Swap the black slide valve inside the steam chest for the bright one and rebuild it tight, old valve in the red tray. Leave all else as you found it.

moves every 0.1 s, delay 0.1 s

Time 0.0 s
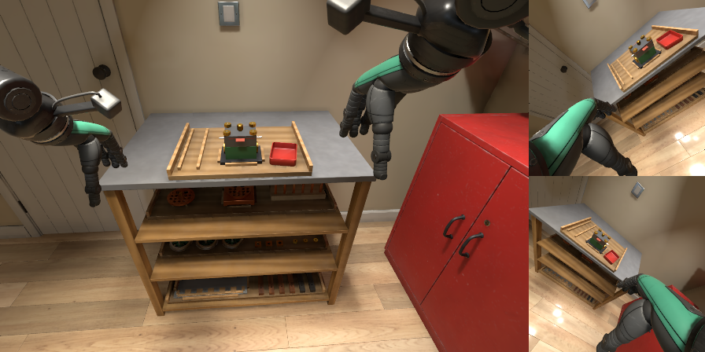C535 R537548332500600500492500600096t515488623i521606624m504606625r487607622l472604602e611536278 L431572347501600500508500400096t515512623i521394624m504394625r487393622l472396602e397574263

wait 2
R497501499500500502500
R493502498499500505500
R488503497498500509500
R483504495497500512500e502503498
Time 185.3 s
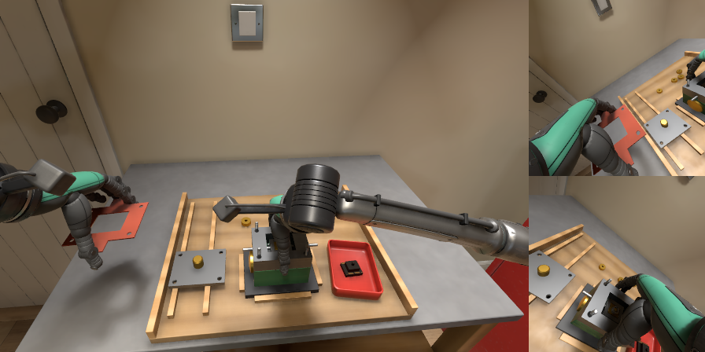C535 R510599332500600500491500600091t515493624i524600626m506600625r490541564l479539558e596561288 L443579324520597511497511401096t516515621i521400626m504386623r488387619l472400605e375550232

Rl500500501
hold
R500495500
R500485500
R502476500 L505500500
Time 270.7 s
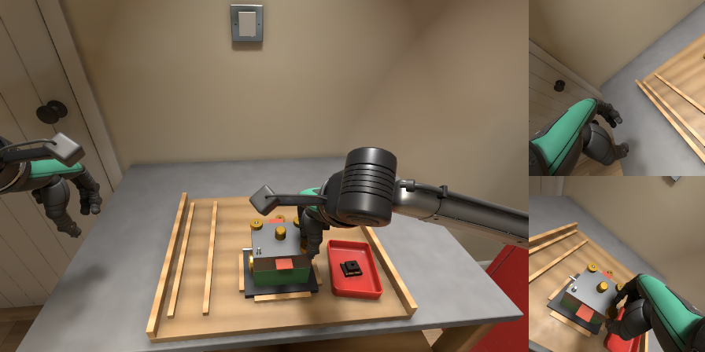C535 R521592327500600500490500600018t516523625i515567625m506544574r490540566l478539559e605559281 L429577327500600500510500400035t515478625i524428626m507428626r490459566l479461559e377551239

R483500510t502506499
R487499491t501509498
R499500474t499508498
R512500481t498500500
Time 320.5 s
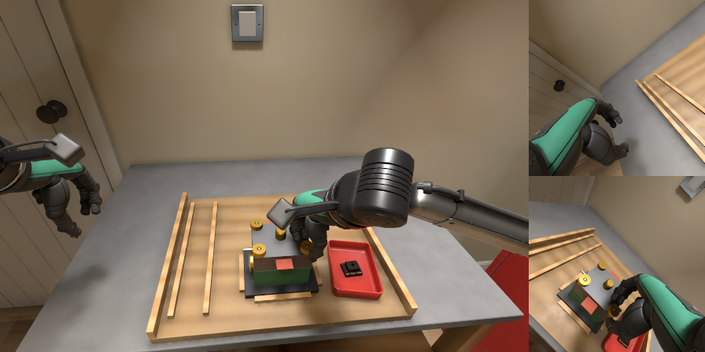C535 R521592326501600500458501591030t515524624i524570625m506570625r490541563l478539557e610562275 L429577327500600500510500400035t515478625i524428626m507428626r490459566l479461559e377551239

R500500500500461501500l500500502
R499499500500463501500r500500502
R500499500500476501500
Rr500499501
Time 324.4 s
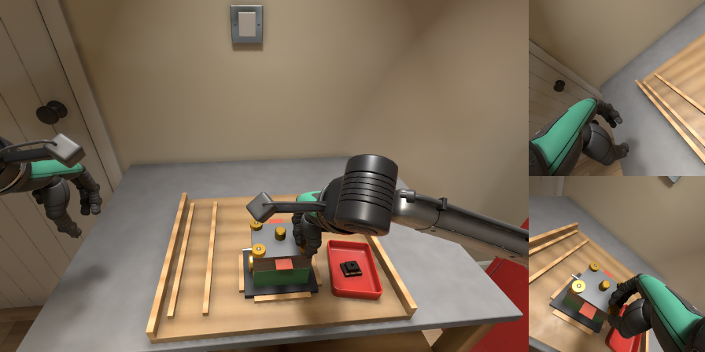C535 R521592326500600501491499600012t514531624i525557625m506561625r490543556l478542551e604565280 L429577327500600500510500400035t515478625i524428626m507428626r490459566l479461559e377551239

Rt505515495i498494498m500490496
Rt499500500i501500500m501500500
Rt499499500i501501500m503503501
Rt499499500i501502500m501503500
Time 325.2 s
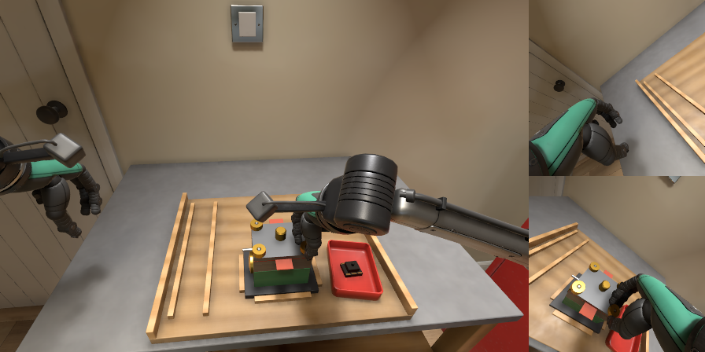C535 R521592326500600501491499600021t514527624i525561625m506565625r490543556l478542551e604565280 L429577327500600500510500400035t515478625i524428626m507428626r490459566l479461559e377551239

Rt501497500r500496505l500499504
Rr500498505
R501493500499500500500t500501500r500500504l501498504
R501483500r500501503
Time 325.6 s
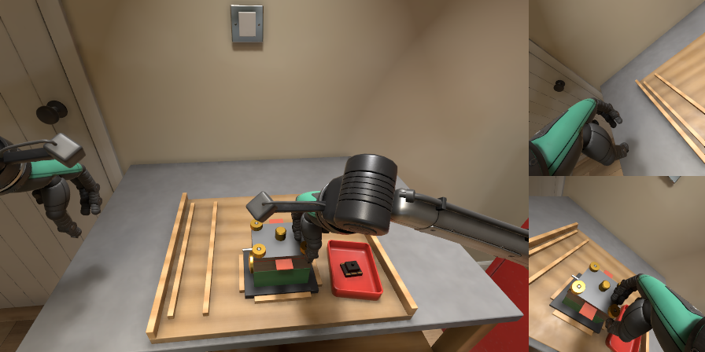C535 R521592326500600501491499600032t515523624i524569625m506570625r490540562l478541556e604564280 L429577327500600500510500400035t515478625i524428626m507428626r490459566l479461559e377551239

R498478501499497500500r500500502l501499503
R493479504500492500500
R488485507500487500500r500499501
R485491509500483500500r500499501
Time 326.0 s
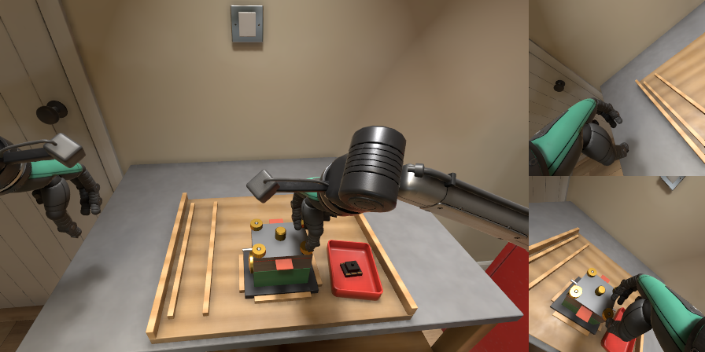C535 R519584327500600500484500599031t515523624i524569625m506570625r490541565l479539559e602562283 L429577327500600500510500400035t515478625i524428626m507428626r490459566l479461559e377551239

R484497510500482500500
R483499510500482500500
R483500510500482501500
R483500510500482501500
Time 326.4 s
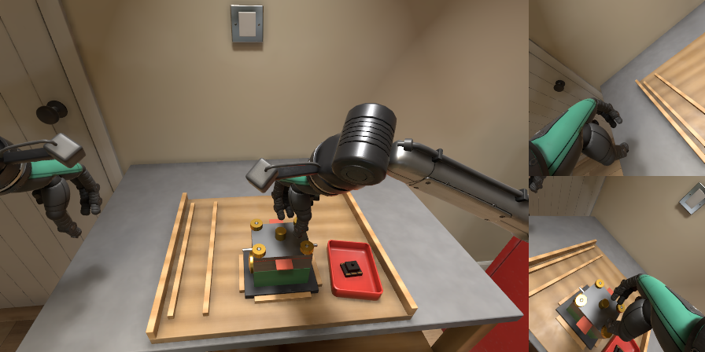C535 R512582331501600500459501591031t515523624i524569625m506570625r490540566l479539559e599562285 L429577327500600500510500400035t515478625i524428626m507428626r490459566l479461559e377551239

R483500510501482500500
R484499510501482500500
R484500510500482501500
R484500510500482501500
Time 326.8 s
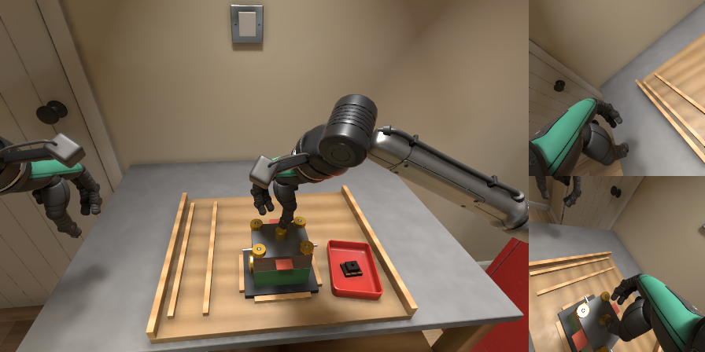C535 R506582335500600500437500577031t515523624i524569625m506570625r490540566l479539559e595562288 L429577327500600500510500400035t515478625i524428626m507428626r490459566l479461559e377551239

R485505509500484500500
R487511508500486500500e491502505
R491512505500490501500e495502502
R496506502
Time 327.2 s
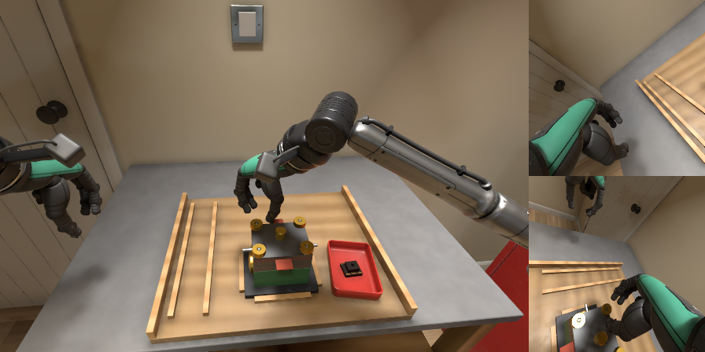C535 R500585339500600499421501562031t515523624i524569625m506570625r490540566l479539559e591563290 L429577327500600500510500400035t515478625i524428626m507428626r490459566l479461559e377551239

hold
hold
R500501500
R500507500
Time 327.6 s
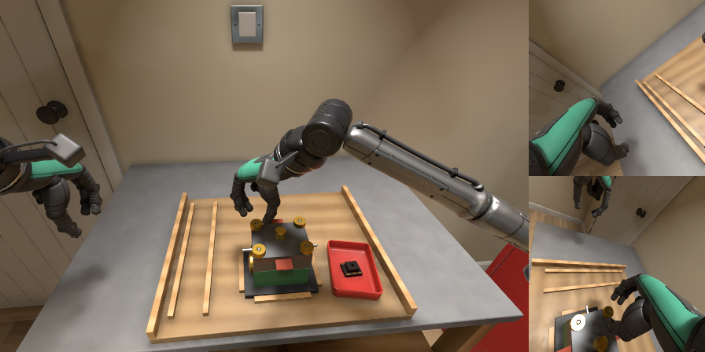C535 R499586339500600500420500560031t515523624i524569625m506570625r490540566l479539559e591564290 L429577327500600500510500400035t515478625i524428626m507428626r490459566l479461559e377551239

R500513500
R500514500
R500510500
R500505500
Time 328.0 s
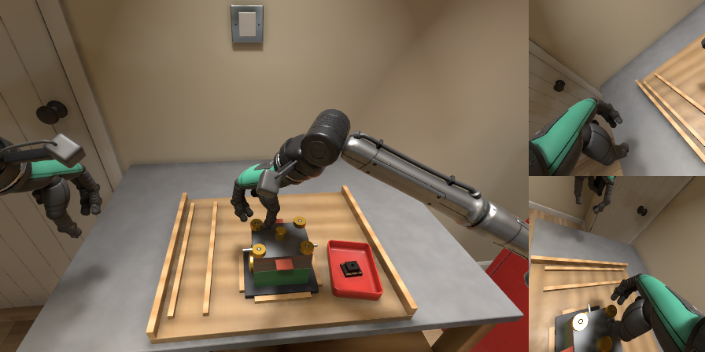C535 R499591339500600500420500560031t515523624i524569625m506570625r490540566l479539559e591565289 L429577327500600500510500400035t515478625i524428626m507428626r490459566l479461559e377551239

hold
hold
Rt500502500i500499501m501497500
Rt500505500i500497501m501495500
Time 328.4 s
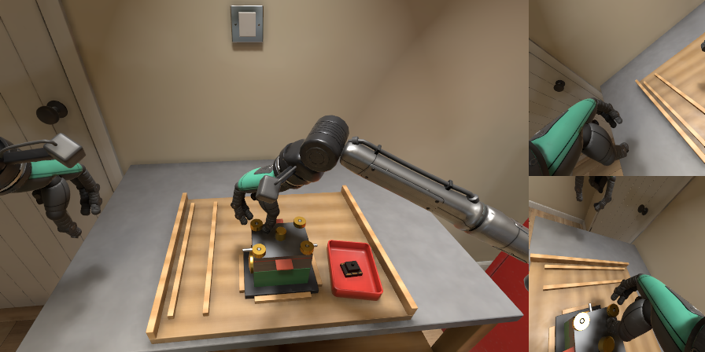C535 R499592339500600500420500560030t515524624i524569625m506570625r490540566l479539559e592566289 L429577327500600500510500400035t515478625i524428626m507428626r490459566l479461559e377551239

Ri500496500m500495500
Rt500504500i500494500m500495500
Rt500504500i500494500m500495500
Rt500499500i500494500m500495500
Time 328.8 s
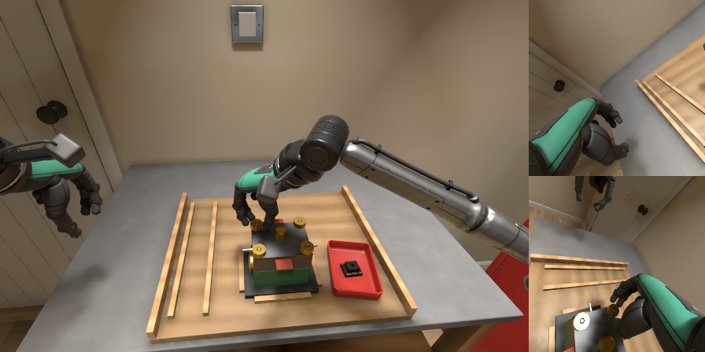C535 R499592339500600500420500560019t515528624i524563626m506563626r490540566l479539559e591566289 L429577327500600500510500400035t515478625i524428626m507428626r490459566l479461559e377551239

Ri499494500m500494500
Rt500501499i499498499m500499499
Rt501515496i498493497m499494496r500500499l500500499
R501500499t503528491i498488495m499488494r500500497l500500497
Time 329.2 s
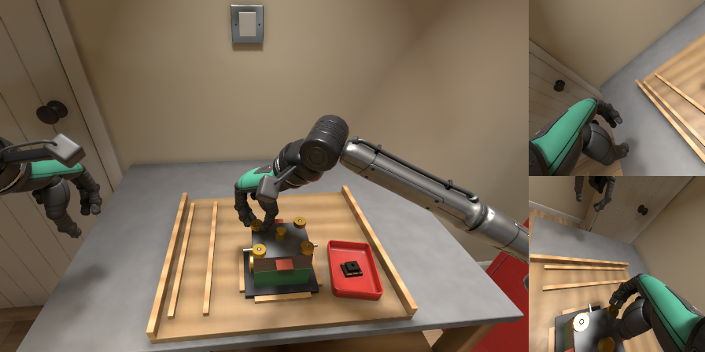C535 R499592339500600500420500560017t515528624i524560625m506561625r490540566l479539559e592566289 L429577327500600500510500400035t515478625i524428626m507428626r490459566l479461559e377551239

R501499499500501500500t503530489i498485495m499486494
R501499500500511500500t503523492i498488495m500489495r500500497l501501497
R500499500500523499500r500500497l501501498
R500499500500533499500i497488495l501501498
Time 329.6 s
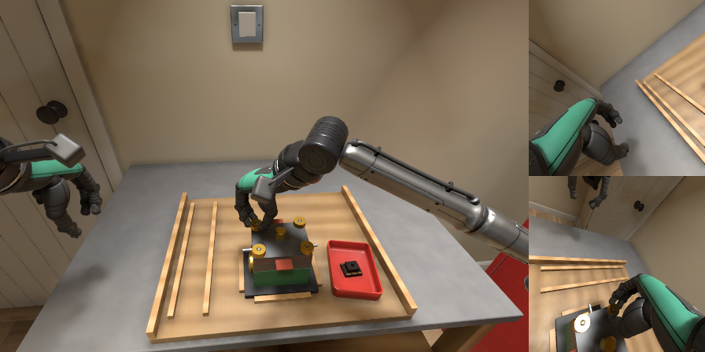C535 R499592339500600499430500572014t514531624i524559625m506560625r490540562l479540555e591566289 L429577327500600500510500400035t515478625i524428626m507428626r490459566l479461559e377551239

R500499500500538500500r500500497l500500498
R500499500501536500500
R500499500501532500500m499488494r500501497l500500498
R501499500500525500500t507524491m499487494l500501498
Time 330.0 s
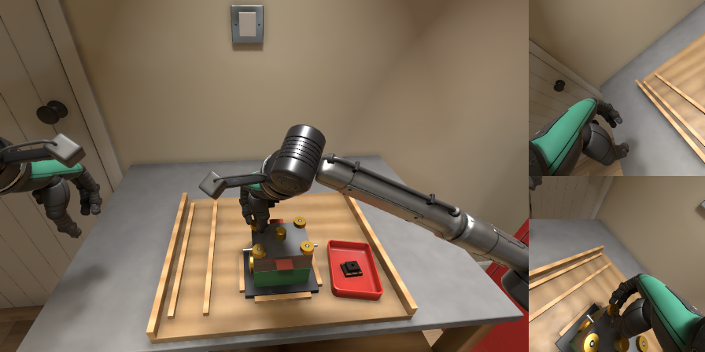C535 R499592339500600500473500596014t511531624i525559625m507561625r490540559l479540553e585567292 L429577327500600500510500400035t515478625i524428626m507428626r490459566l479461559e377551239

R501499500500519500500t509527490i497486495m499485493
R501499500500511499500t510530487i496484494m499483492r499501499l500501499
Rt510532486i496484493m498483491l500501499
R501499500500501500500t511532486r500501499
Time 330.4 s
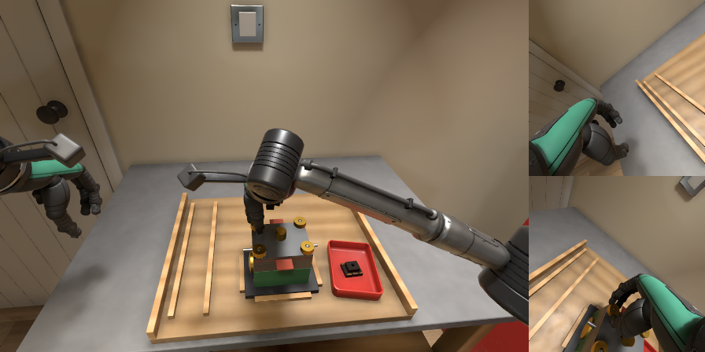C535 R499592339500600500490500600013t511531624i524559625m506561625r490541557l478541551e581568293 L429577327500600500510500400035t515478625i524428626m507428626r490459566l479461559e377551239

Ri496483493r500501499
Rt509525491i497488495m501488494
Rt503508498i499496499m501496499
Rt499499500i500501500m501501500r500499501
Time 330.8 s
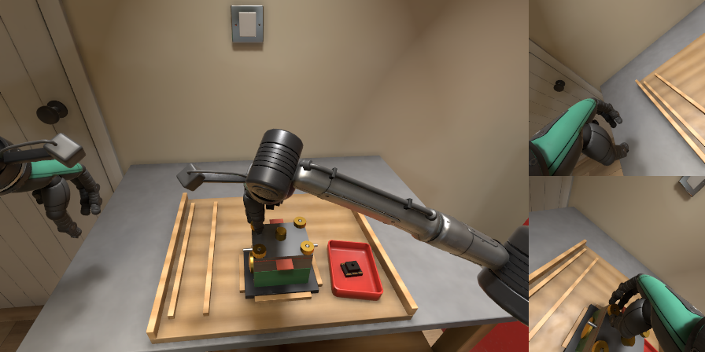C535 R499592339500600501490499600013t511531624i525559625m504560625r490542556l478542551e581568293 L429577327500600500510500400035t515478625i524428626m507428626r490459566l479461559e377551239

Rt499499500i500501500m500502500
Rt499499500i500502500m500502500
Rt500499500i500502500m500502500
Rt501495500i500507500m500506500r500500501l500499501
Rt503494500i499508500m501507500r500498503
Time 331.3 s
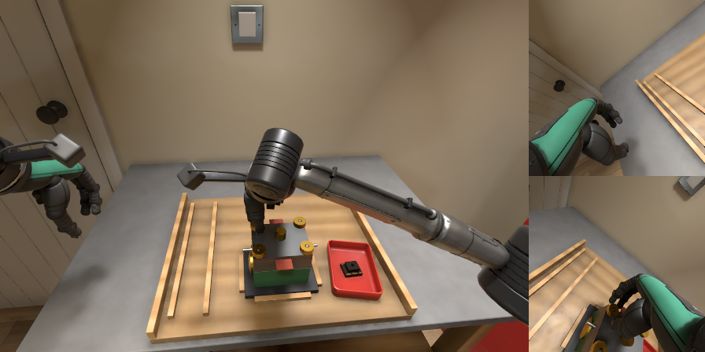C535 R499592339500600501491499600019t511528624i525563625m505563625r490541557l478542551e581568293 L429577327500600500510500400035t515478625i524428626m507428626r490459566l479461559e377551239

Rt503496500r500499506l500498505
Rr500500504l500499503
R500498500t502500500m501501500r500500503l501498504e500495502
R500485500r500500502l501498503
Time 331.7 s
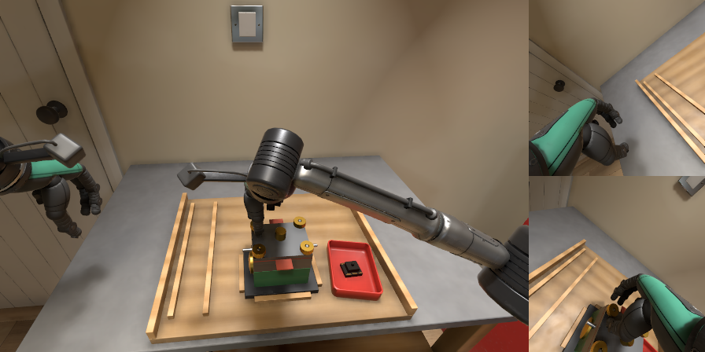C535 R499592339500600500491500600031t514523624i524570625m506569625r490540562l478540555e581568293 L429577327500600500510500400035t515478625i524428626m507428626r490459566l479461559e377551239

R501470500t501497500i499503500m501503500r500500502l501499503
R508459498t500492500i499508500m500509500r500500502
R518457496499500500500t500487500i500513500m500514500r500500502
R534467495t500488500i500512500m500512500l500501501
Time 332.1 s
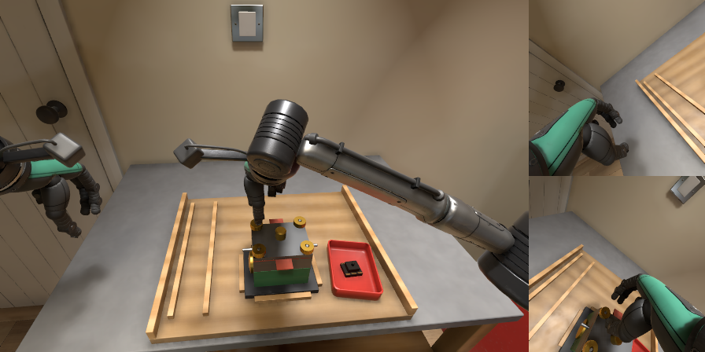C535 R501579339500600501491499600042t515519624i523575626m506576625r490540565l479538558e582561295 L429577327500600500510500400035t515478625i524428626m507428626r490459566l479461559e377551239

R547480494
R554489493m500503500e545495477
R555491493l500500501e545493473
R555492492e545492468
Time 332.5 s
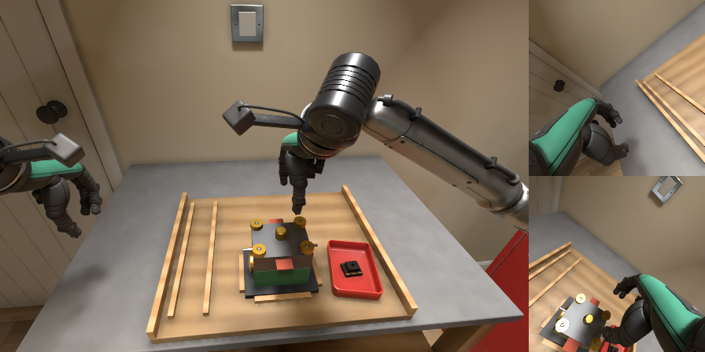C535 R520571336500600500491500600061t515509624i524585626m506585625r490540566l479539559e599559286 L429577327500600500510500400035t515478625i524428626m507428626r490459566l479461559e377551239

R554492492
R553491493
R550492493
R541494494
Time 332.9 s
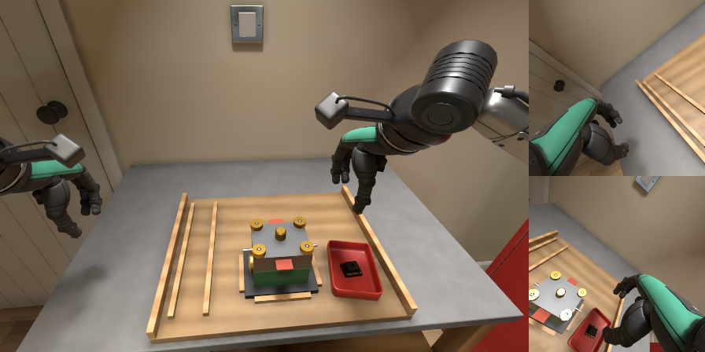C535 R543568333500600500491500600062t515508624i524585626m506585625r490540566l479539560e615555271 L429577327500600500510500400035t515478625i524428626m507428626r490459566l479461559e377551239

R529495496
R515497498
hold
hold
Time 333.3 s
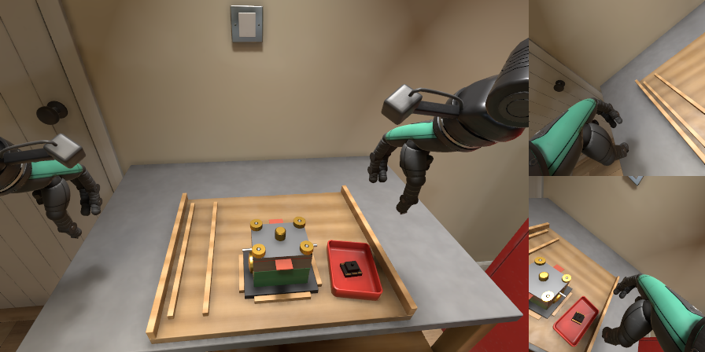C535 R553566332500600500491500600062t515508624i524585626m506585625r490540566l479539560e620552264 L429577327500600500510500400035t515478625i524428626m507428626r490459566l479461559e377551239

hold
hold
hold
hold
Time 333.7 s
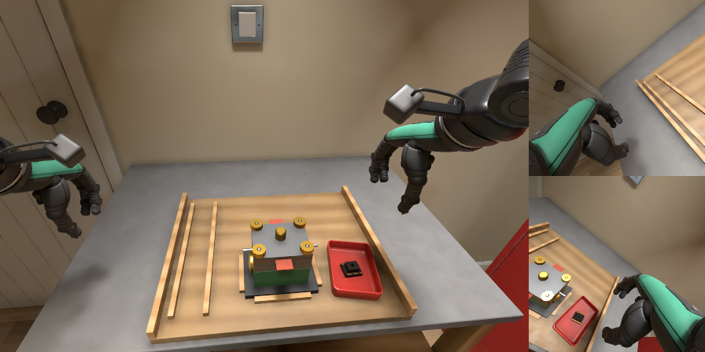C535 R553566332500600500491500600062t515508624i524585626m506585625r490540566l479539560e620552264 L429577327500600500510500400035t515478625i524428626m507428626r490459566l479461559e377551239

R500500500
hold
hold
hold
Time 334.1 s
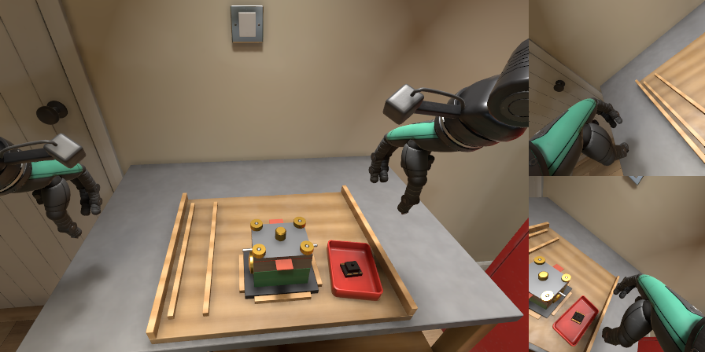C535 R553566332500600500491500600062t515508624i524585626m506585625r490540566l479539560e620552264 L429577327500600500510500400035t515478625i524428626m507428626r490459566l479461559e377551239

hold
hold
hold
hold
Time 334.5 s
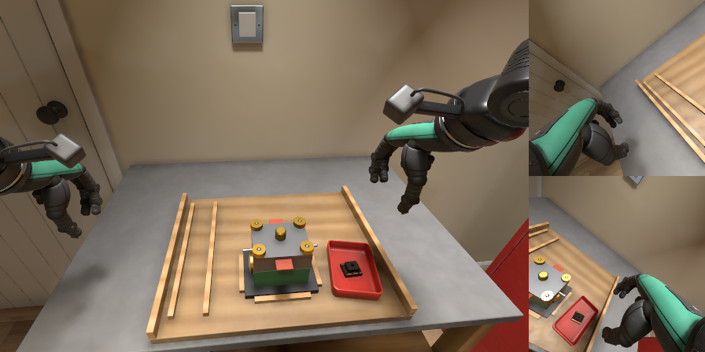C535 R553566332500600500491500600062t515508624i524585626m506585625r490540566l479539560e620552264 L429577327500600500510500400035t515478625i524428626m507428626r490459566l479461559e377551239

done
